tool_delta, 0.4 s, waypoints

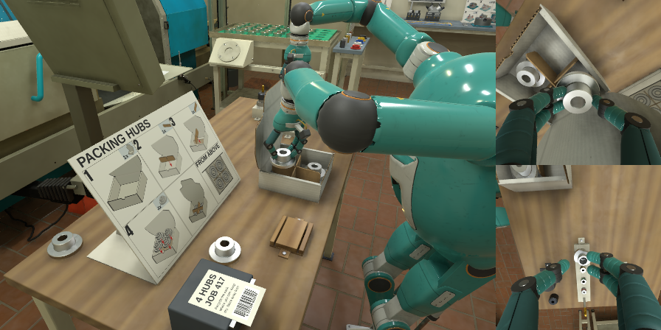R 167 361 1115, -1 100 0, -92 -1 40, 25, tips 0 -21 146, 12 20 147, -12 20 147. L 104 446 798, -6 98 19, -92 2 -40, 34, tips 0 26 145, 12 -24 146, -12 -26 147. Base. Camera 1422, 0 52 85, 100 -1 0

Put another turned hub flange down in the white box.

R500500500500500500501t500500500i500500500m500500500 L481491512494507501485t500471488i500522493m500524492 B500500500
